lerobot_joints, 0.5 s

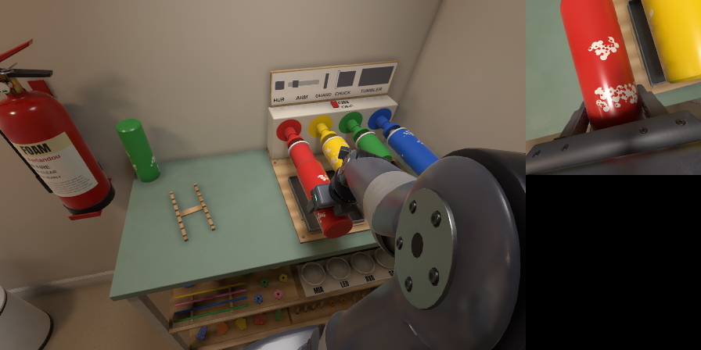R joints 24 3 118 15 38 -34, 391 -108 127, 41 -1 -91, 0 -100 1, 72. Torso joints 407. Base. Head -12 44. Camera 21 136 637, 70 -15 -69, -21 -98 0
{"j1.pos": 23.8, "j2.pos": 2.8, "j3.pos": 117.7, "j4.pos": 14.8, "j5.pos": 37.9, "j6.pos": -33.8, "grip.pos": 66, "t1.pos": 407.1, "forward.pos": 0.0, "left.pos": 0.0, "turn_left.pos": 0.0, "pan.pos": -12.1, "tilt.pos": 44.0}

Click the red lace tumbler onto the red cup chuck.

{"j1.pos": 19.6, "j2.pos": 11.3, "j3.pos": 108.7, "j4.pos": 13.0, "j5.pos": 37.1, "j6.pos": -28.4, "grip.pos": 57, "t1.pos": 407.2, "forward.pos": 0.2, "left.pos": 0.1, "turn_left.pos": 0.0, "pan.pos": -12.0, "tilt.pos": 44.0}
